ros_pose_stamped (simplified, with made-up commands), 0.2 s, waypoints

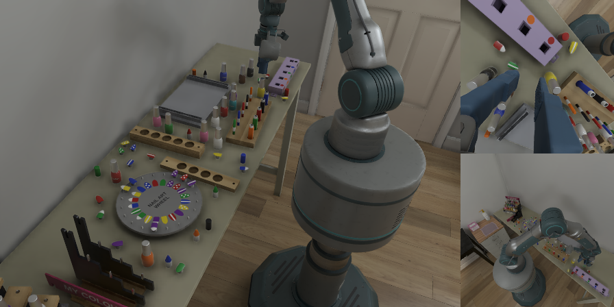R 523 -244 891, -3 8 -100, -66 75 8, 34. Base. Camera -248 969 1672, 46 -61 -64, -78 -63 5
pose: {position: {x: 0.5228, y: -0.2444, z: 0.8909}, orientation: {x: -0.354, y: 0.934, z: 0.044, w: 0.001}}
gripper: {position: 0.0336}
base: {forward: 0.0000, left: 0.0000, turn_left: 0.000}

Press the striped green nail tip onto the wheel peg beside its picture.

pose: {position: {x: 0.5373, y: -0.2924, z: 0.8632}, orientation: {x: -0.246, y: 0.968, z: 0.042, w: -0.004}}
